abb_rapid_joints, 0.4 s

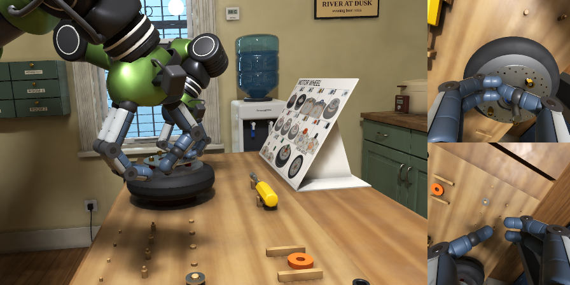R joints 33 -3 107 35 -86 119, 444 -382 169, 0 0 -100, -85 -52 0, 16, tips 0 -17 130, 12 16 131, -12 16 131. L joints -25 21 66 31 -113 54, 480 -26 105, 0 1 -100, -92 -39 -1, 0, tips 0 6 127, 12 -5 129, -12 -4 128. Torso joints 837. Base. Camera 486 -800 284, 7 98 -18, 100 -8 -4
T_ROB_R: MoveAbsJ [33.0,-2.6,107.3,35.5,-85.8,118.9], vmax, fine, tool0;
T_ROB_R: g_MoveTo 15.8;
T_ROB_R: Set_thumb [0.0,-17.2,129.6];
T_ROB_R: Set_index [11.5,15.6,130.6];
T_ROB_R: Set_middle [-11.5,15.7,130.8];
T_ROB_L: MoveAbsJ [-25.3,21.5,65.6,30.9,-112.8,53.7], vmax, fine, tool0;
T_ROB_L: g_MoveTo 0.0;
T_ROB_L: Set_thumb [0.0,6.2,127.1];
T_ROB_L: Set_index [11.5,-4.8,128.6];
T_ROB_L: Set_middle [-11.5,-3.9,128.2];
Set_torso [837.4];
Set_base [0.0,0.0,0.0];

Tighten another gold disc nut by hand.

T_ROB_R: g_MoveTo 16.5;
T_ROB_R: Set_thumb [0.0,-16.7,129.9];
T_ROB_R: Set_index [11.5,15.5,130.7];
T_ROB_R: Set_middle [-11.5,16.0,130.9];
T_ROB_L: MoveAbsJ [-24.0,18.9,70.0,36.2,-106.1,68.2], vmax, fine, tool0;
T_ROB_L: g_MoveTo 7.8;
T_ROB_L: Set_thumb [0.0,13.6,129.3];
T_ROB_L: Set_index [11.5,-12.2,130.8];
T_ROB_L: Set_middle [-11.5,-12.3,130.4];
Set_base [0.0,-0.1,0.0];
